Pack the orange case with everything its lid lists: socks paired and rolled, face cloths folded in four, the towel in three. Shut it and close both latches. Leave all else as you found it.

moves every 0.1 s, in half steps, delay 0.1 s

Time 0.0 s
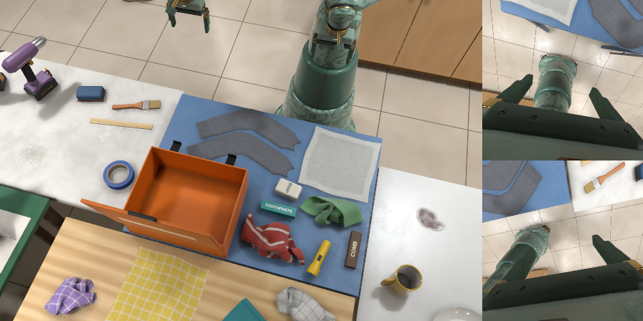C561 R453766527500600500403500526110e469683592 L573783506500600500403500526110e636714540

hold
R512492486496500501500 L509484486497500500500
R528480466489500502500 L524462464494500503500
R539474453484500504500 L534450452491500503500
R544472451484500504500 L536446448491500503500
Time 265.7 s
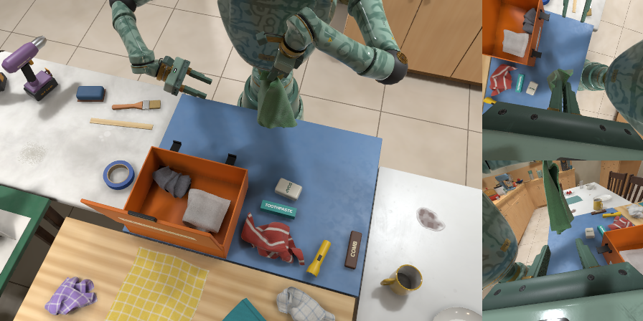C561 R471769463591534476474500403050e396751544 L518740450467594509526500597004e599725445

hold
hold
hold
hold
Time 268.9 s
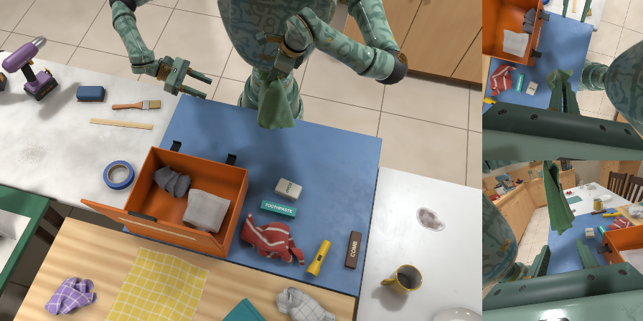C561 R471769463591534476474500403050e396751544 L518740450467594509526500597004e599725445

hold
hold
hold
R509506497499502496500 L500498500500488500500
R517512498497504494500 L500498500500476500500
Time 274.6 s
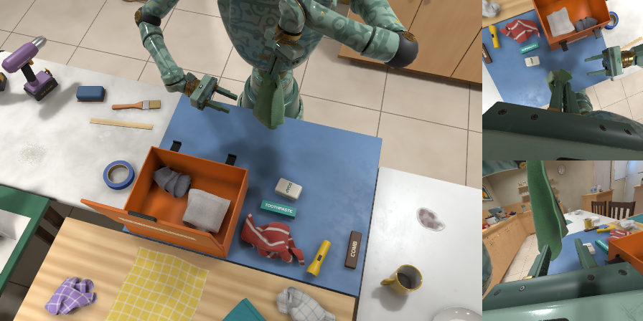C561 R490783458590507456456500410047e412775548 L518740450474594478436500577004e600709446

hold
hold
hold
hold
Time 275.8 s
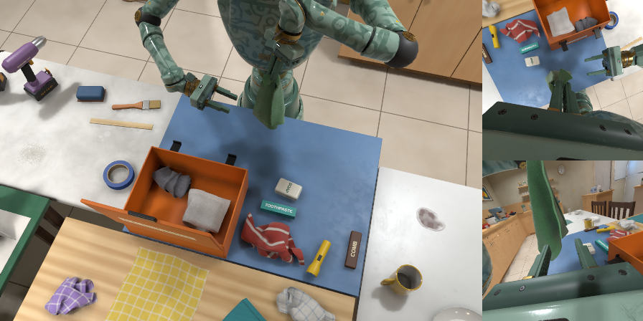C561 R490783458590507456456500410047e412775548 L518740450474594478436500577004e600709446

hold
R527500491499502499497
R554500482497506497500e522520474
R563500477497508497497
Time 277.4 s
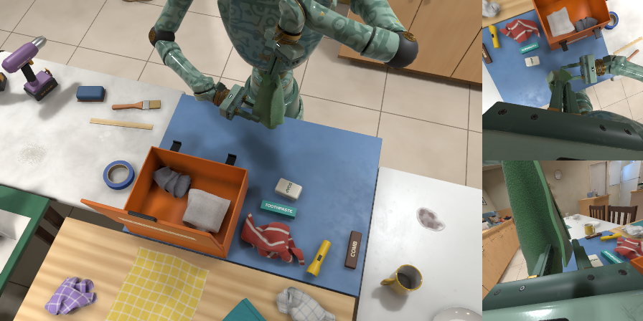C561 R513783447588503452452500412037e425782534 L518740450474594478436500577004e600709446

hold
hold
hold
hold
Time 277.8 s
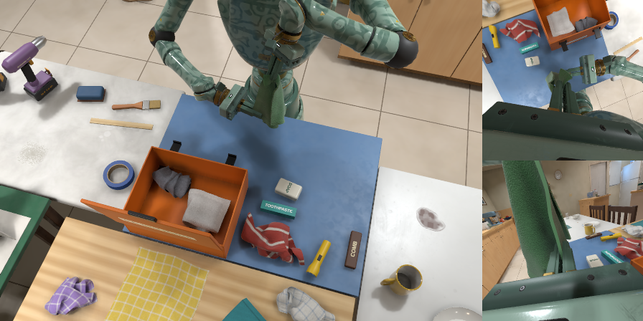C561 R513783447588503452452500412003e425782534 L518740450474594478436500577004e600709446

hold
hold
hold
hold
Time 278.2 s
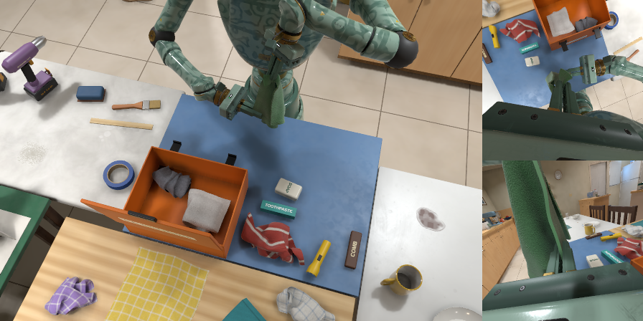C561 R513783447588503452452500412003e425782534 L518740450474594478436500577004e600709446

hold
hold
hold
hold
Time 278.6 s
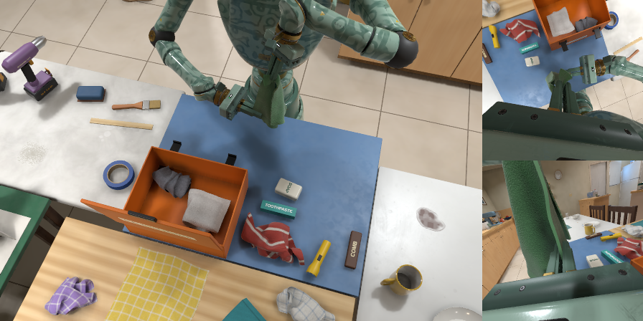C561 R513783447588503452452500412003e425782534 L518740450474594478436500577004e600709446

hold
hold
hold
hold
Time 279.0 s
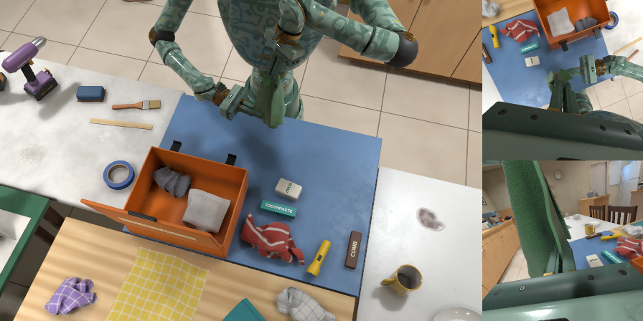C561 R513783447588503452452500412003e425782534 L518740450474594478436500577004e600709446

hold
R487494504505498512500 L503500500498506507500
R474490508510496523500 L507502499497516511500
R468488510512496527500e422414460 L511504498498520513500
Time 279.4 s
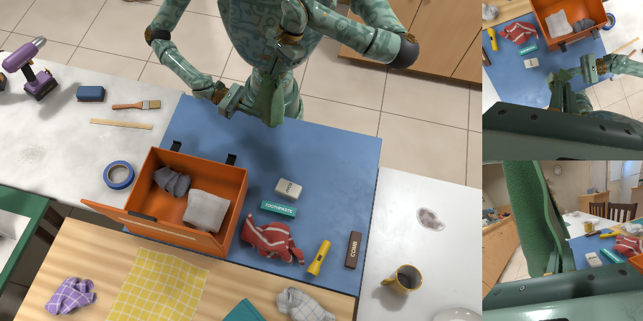C561 R511783448588510453453499412003e422780532 L519740450470593478439499579004e602710446

R467488512510496529500 L511506498497520514500
R467488512510494529500 L509504497497518514500
R470488512512494527500 L507504499498520513500
R470486512512494527500 L507506499498522513500
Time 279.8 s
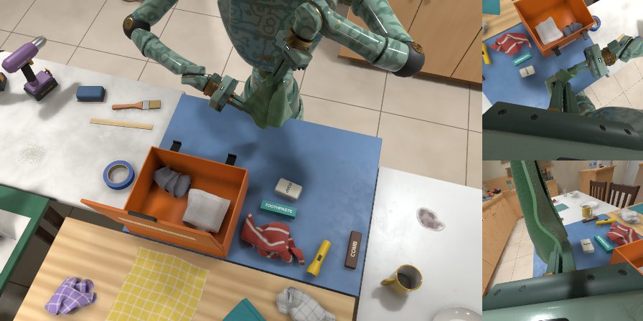C561 R504780450585532457456497410003e408762526 L521741449458589482452495588004e609720447

R471484510512494527500 L507508499497520514500
R471482510512494527500 L506508500497520514500
R471482510512496527500 L504508499497520514500
R470484512512496527500 L504508499497520514500
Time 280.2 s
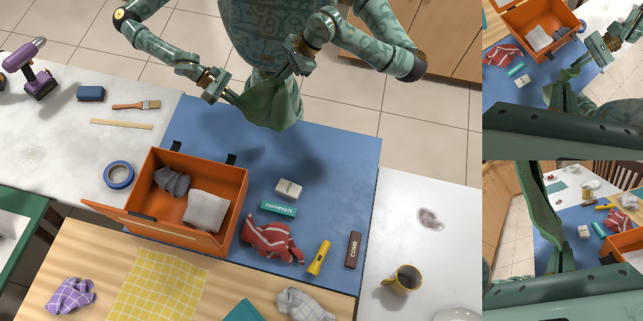C561 R497777452577553464460496409003e402751522 L522743448446583488467493594004e615730451

R470482512512494527500 L507508499497520514500
R474480510512494527500 L504510499497520514500e513546520
R477478510510494529500 L500512500498520513500
R478476509510494529500 L499514501498520513500
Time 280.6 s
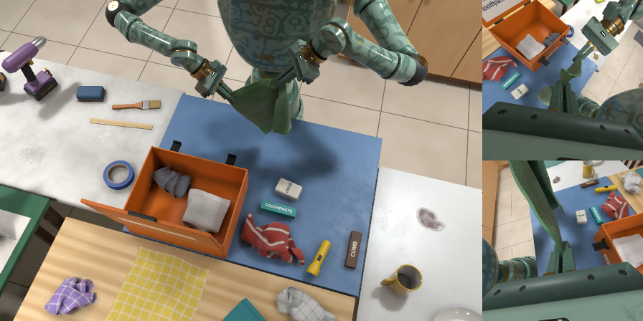C561 R491773454565570471463496407003e400741518 L523745448436577495483492598004e619740455

R477476510512494527500 L500514500497520514500
R476476509512494527500 L500514500497520514500
R476476509512494527500 L500514500495520513500
R478476509512494527500 L496514501495522513500
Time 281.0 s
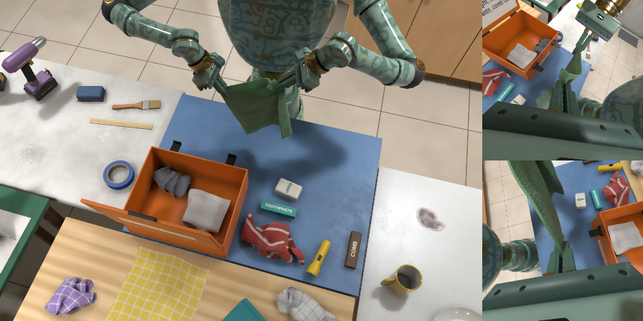C561 R485767456549585480468496405003e401731512 L523748448429570503499494600004e621748459

R483474508510494526500 L494516503497522514500
R484472506510496526500 L494518503498520513500
R483472508512496527500 L493516501498520513500
R481472509512494527500 L491516503497520514500
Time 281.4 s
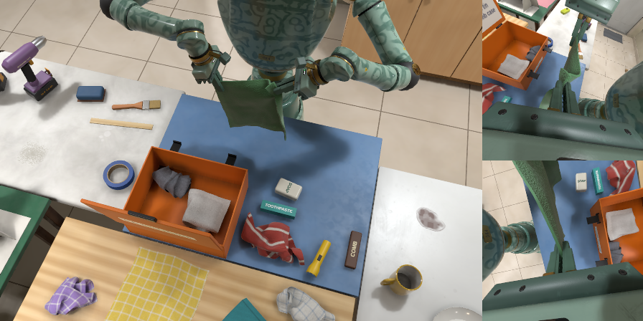C561 R481762458531594489471498404003e404720506 L522752448423563514515497599004e621756463

R483474508510494526500 L494516503495518513500
R491484505506496516500 L497508503498512507500
R497494503503500506500
hold
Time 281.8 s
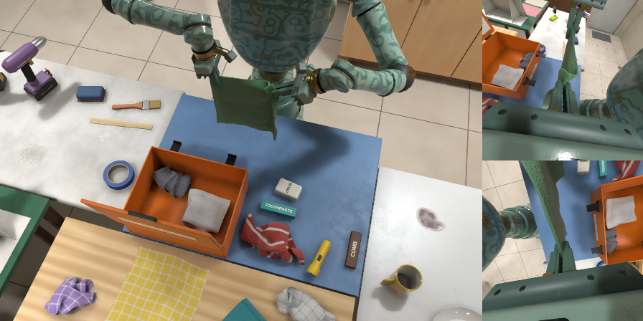C561 R479757459517598495474500403003e408710501 L521755448421557521526500597004e619761465

L500500500
R500500500500498500500
hold
hold
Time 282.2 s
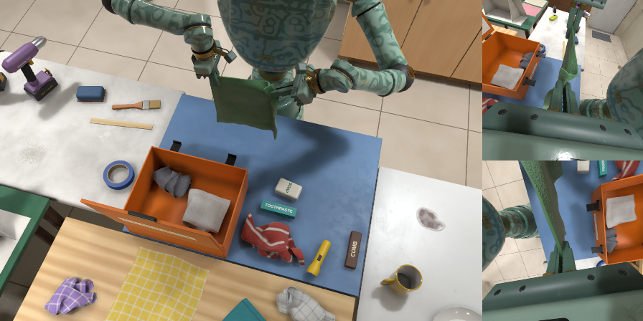C561 R478758459517598496474500403003e409710501 L520755448421557521526500597004e619761465

hold
hold
hold
hold
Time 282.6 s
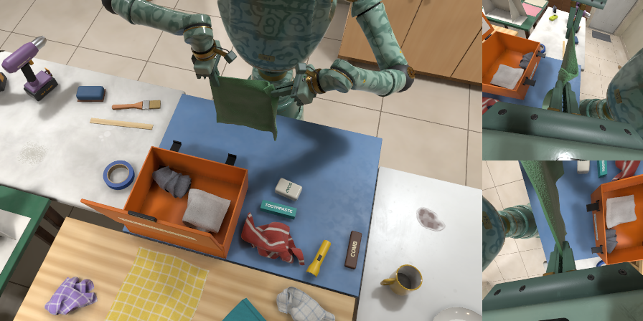C561 R478758459517598496474500403003e409710501 L520755448421557521526500597004e619761465

hold
hold
hold
hold
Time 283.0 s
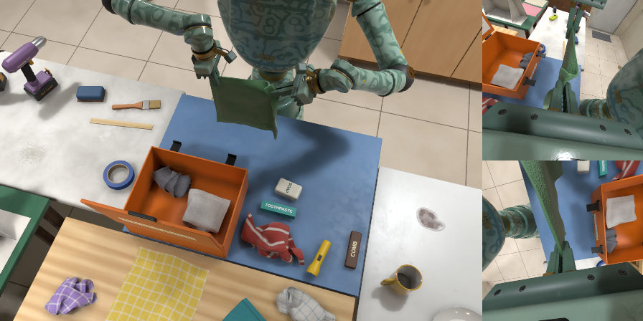C561 R478758459517598496474500403003e409710501 L520755448421557521526500597004e619761465

R504490502502500511500 L499520501501500510500e498532527
R508482500505500523500 L499542501505500520500e498558551
R513478499508500526500 L501548501506500524500
R513478496508500526500 L499548501506500524500
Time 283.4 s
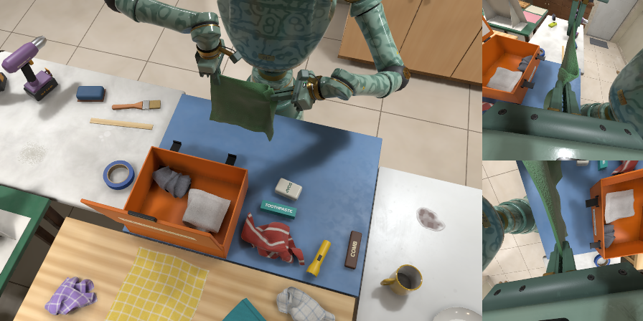C561 R479755459506600498474500403003e413705498 L520761448415548523526500597004e619767471

R509478497508498526500 L487546504506500524500
R507478499508498526500 L480542508505500523500
R510478499506500524500 L477538508505500523500
R511478498505500526500 L477538508506500524500
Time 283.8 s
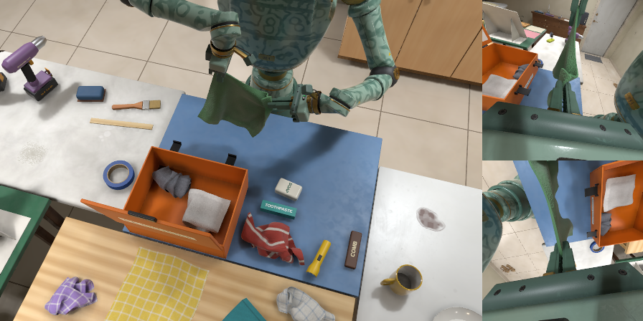C561 R482750458487599504474500403003e424694492 L517771449408531524526500597004e616779483

R511478498506498527500 L470532509506500524500
R510478499508498526500 L461526511505500523500
R510478499506500524500 L457522513506500521500
R510478499505500523500 L460520513506500521526
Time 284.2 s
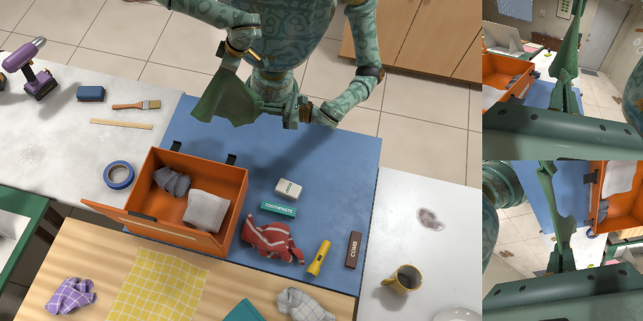C561 R484746458467594509474500403003e438685488 L510778451404512525526500597004e607787492

R506486500504500513500 L477514508504500513500
R501494501501500504500 L494504503501500504500
hold
L504500499500500500507
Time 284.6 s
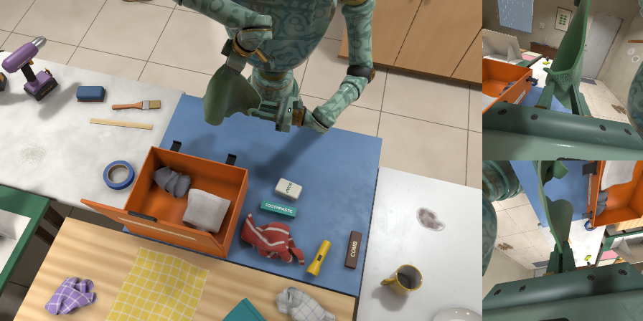C561 R485743458459591511474500403003e446680488 L505780452403503526526500597030e601791496

L531504493
L560508485499500499508e534494504
L570510481
L564508484
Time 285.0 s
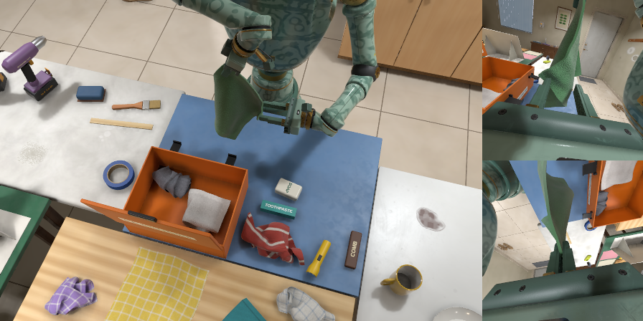C561 R485744458459591511474500403003e446680488 L514781450403504525525500597045e605790496

R500498500 L539504492
hold
L500500500
hold
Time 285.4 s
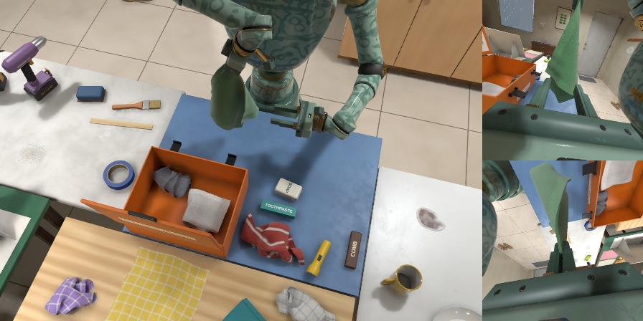C561 R485743458459591511474500403003e446680488 L521782448403504525525500597045e610788497

hold
hold
hold
hold
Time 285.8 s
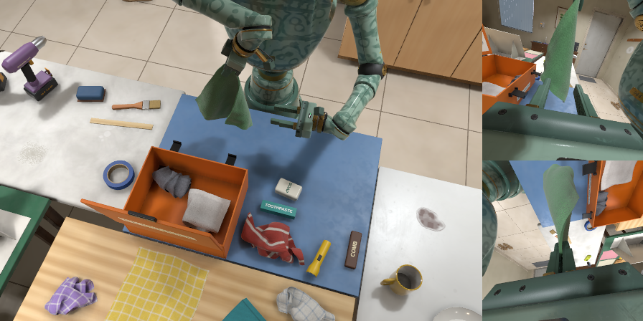C561 R485743458459591511474500403003e446680488 L521782448403504525526500597045e610788496

hold
hold
hold
hold
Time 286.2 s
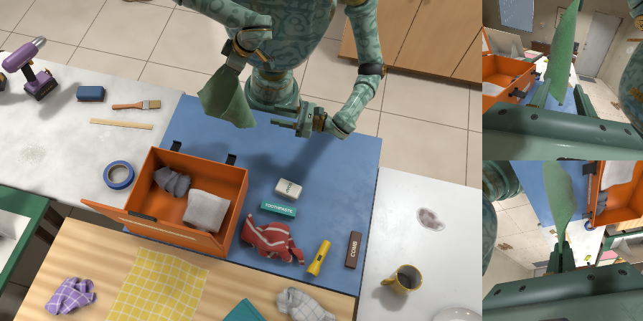C561 R485743458459591511474500403003e446680488 L521782448403504526526500597045e610788496

hold
hold
hold
hold
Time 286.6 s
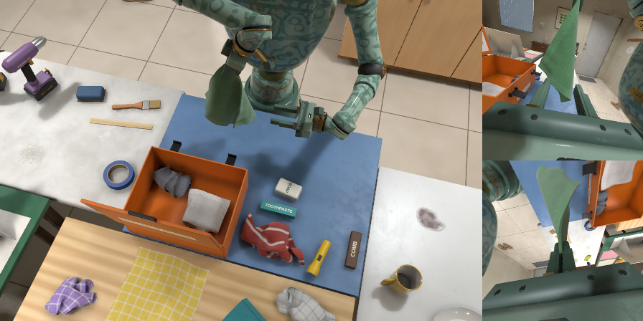C561 R485743458459591511474500403003e446680488 L521782448403504526526500597045e610788496

hold
hold
hold
hold
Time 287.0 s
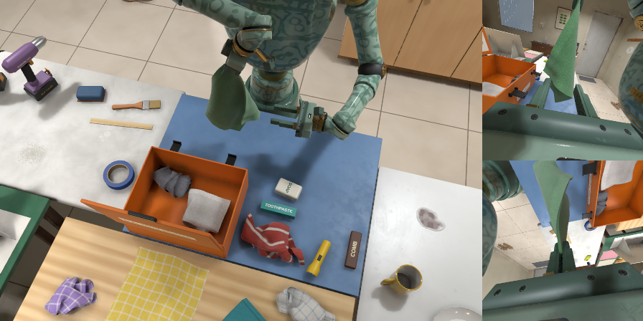C561 R485743458459591511474500403003e446680488 L521782448403504526526500597045e610788496

hold
hold
hold
hold
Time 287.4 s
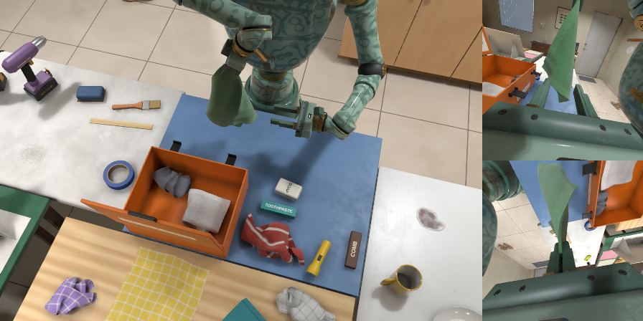C561 R485743458459591511474500403003e446680488 L521782448403504526526500597045e610788496

hold
hold
hold
hold
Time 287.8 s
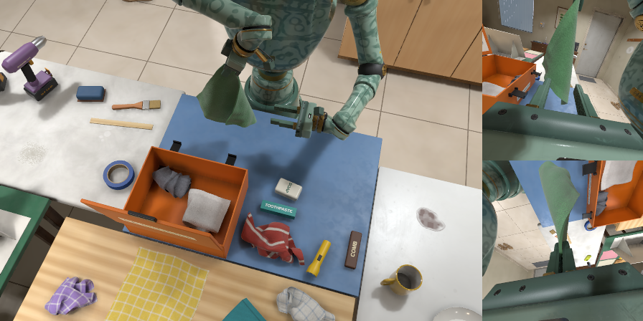C561 R485743458459591511474500403003e446680488 L521782448403504526526500597045e610788496

hold
hold
hold
hold
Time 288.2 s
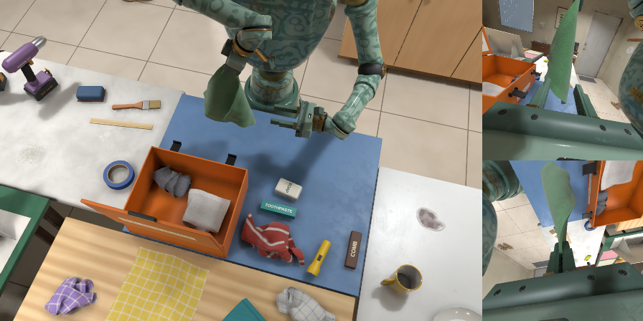C561 R485743458459591511474500403003e446680488 L521782448403504526526500597045e610788496

hold
hold
hold
hold
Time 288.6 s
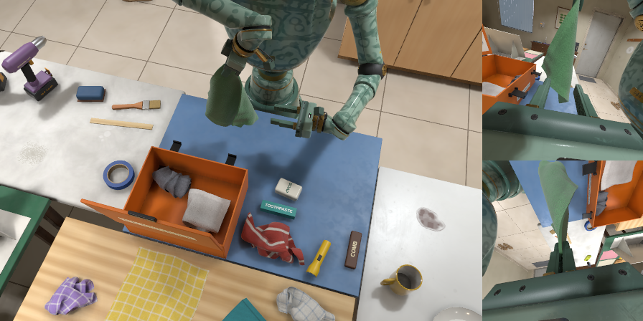C561 R485743458459591511474500403003e446680488 L521782448403504526526500597045e610788496

hold
hold
hold
hold
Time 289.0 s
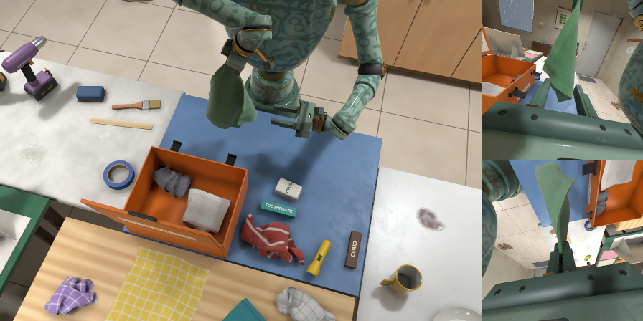C561 R485743458459591511474500403003e446680488 L521782448403504526526500597045e610788496

hold
hold
hold
hold
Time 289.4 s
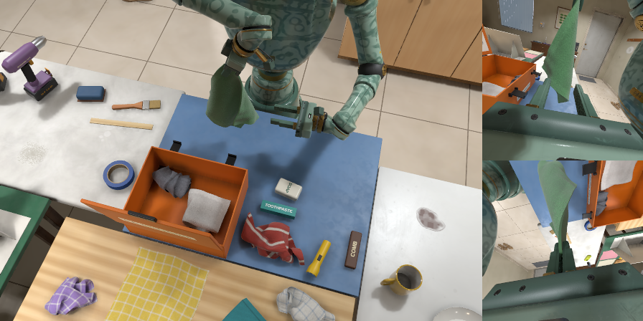C561 R485743458459591511474500403003e446680488 L521782448403504526526500597045e610788496

hold
hold
hold
hold
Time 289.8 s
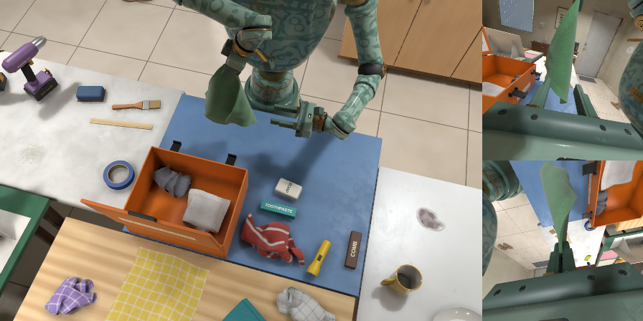C561 R485743458459591511474500403003e446680488 L521782448403504526526500597045e610788496

hold
hold
hold
hold
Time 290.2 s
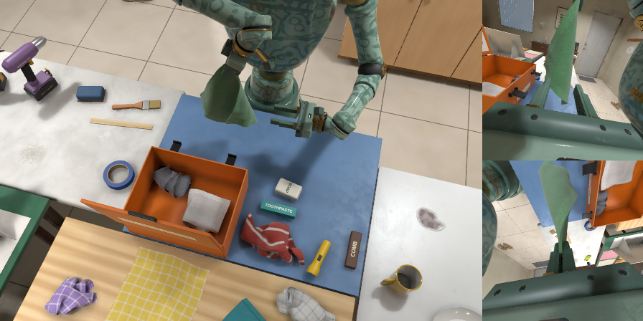C561 R485743458459591511474500403003e446680488 L521782448403504526526500597045e610788496

hold
hold
hold
hold
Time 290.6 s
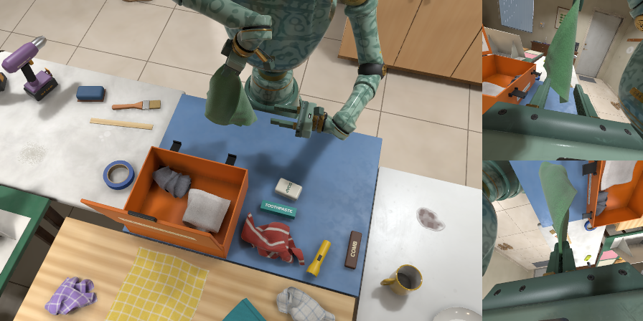C561 R485743458459591511474500403003e446680488 L521782448403504526526500597045e610788496

hold
hold
hold
hold
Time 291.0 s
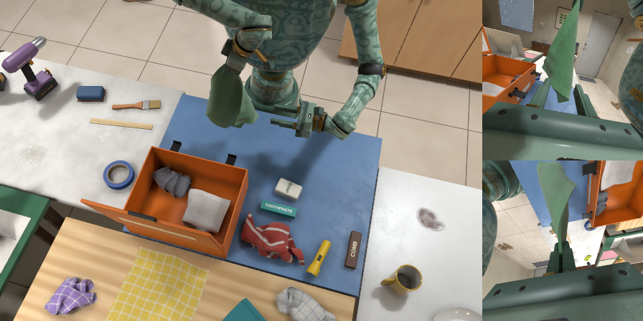C561 R485743458459591511474500403003e446680488 L521782448403504526526500597045e610788496

hold
hold
hold
hold
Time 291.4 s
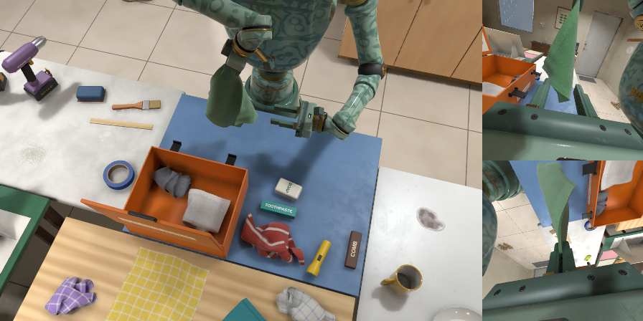C561 R485743458459591511474500403003e446680488 L521782448403504526526500597045e610788496

hold
hold
hold
hold
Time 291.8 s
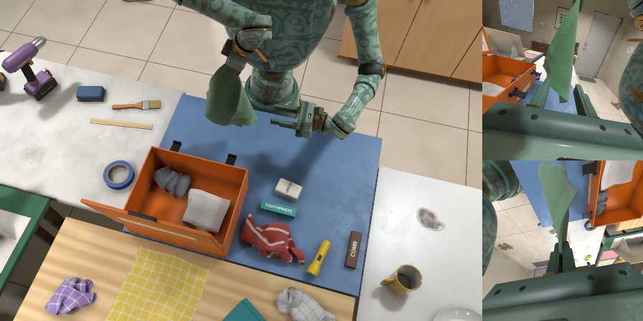C561 R485743458459591511474500403003e446680488 L521782448403504526526500597045e610788496

hold
hold
hold
hold
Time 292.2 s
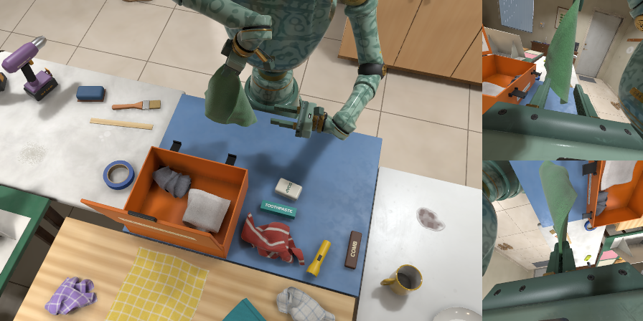C561 R485743458459591511474500403003e446680488 L521782448403504526526500597045e610788496

hold
hold
hold
hold
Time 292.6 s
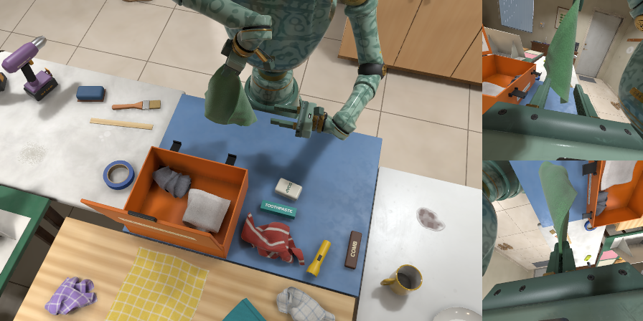C561 R485743458459591511474500403003e446680488 L521782448403504526526500597045e610788496

hold
hold
hold
hold
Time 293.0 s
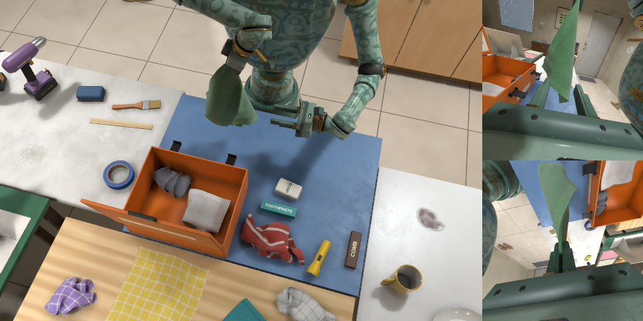C561 R485743458459591511474500403003e446680488 L521782448403504526526500597045e610788496

hold
hold
hold
hold
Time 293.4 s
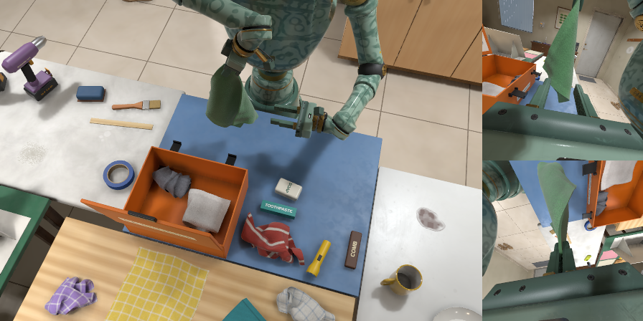C561 R485743458459591511474500403003e446680488 L521782448403504526526500597045e610788496

hold
hold
hold
hold
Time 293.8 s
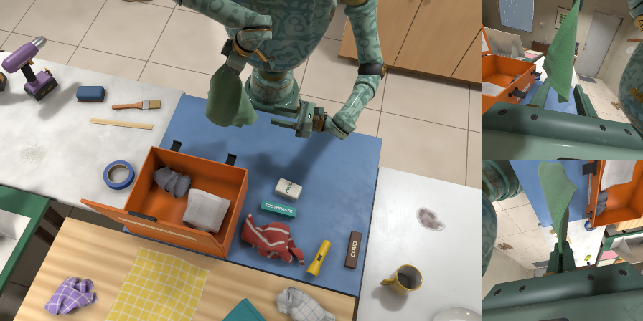C561 R485743458459591511474500403003e446680488 L521782448403504526526500597045e610788496

hold
hold
hold
hold
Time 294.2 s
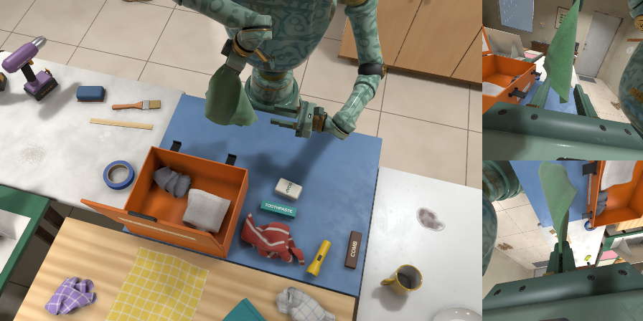C561 R485743458459591511474500403003e446680488 L521782448403504526526500597045e610788496

hold
hold
hold
R500500500500496500500
R499500499500486500500 L499498501500502500500
